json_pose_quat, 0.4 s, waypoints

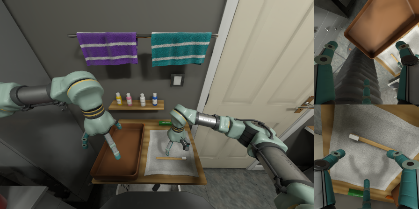R 466 -98 63, 3 0 -100, 20 98 1, 108, tips 0 -64 147, 53 31 147, -52 31 147. L 373 199 230, 0 -1 -100, 96 -27 0, 142, tips 0 82 147, 71 -41 147, -71 -41 147. Base. Head 0 35. Camera 115 1 597, 82 0 -58, 0 -100 0
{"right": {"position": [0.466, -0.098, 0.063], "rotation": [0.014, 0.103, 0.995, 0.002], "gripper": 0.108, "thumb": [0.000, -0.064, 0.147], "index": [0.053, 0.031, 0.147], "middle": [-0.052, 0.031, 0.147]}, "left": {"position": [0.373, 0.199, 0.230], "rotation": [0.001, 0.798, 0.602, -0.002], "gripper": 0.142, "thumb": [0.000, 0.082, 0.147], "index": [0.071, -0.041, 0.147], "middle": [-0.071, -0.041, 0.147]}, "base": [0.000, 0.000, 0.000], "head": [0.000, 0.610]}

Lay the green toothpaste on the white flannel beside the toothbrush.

{"right": {"position": [0.503, -0.098, 0.064], "rotation": [0.035, 0.005, 0.999, 0.002], "gripper": 0.080, "thumb": [0.000, -0.053, 0.147], "index": [0.038, 0.022, 0.147], "middle": [-0.038, 0.021, 0.147]}, "left": {"position": [0.373, 0.199, 0.231]}, "head": [-0.002, 0.610]}
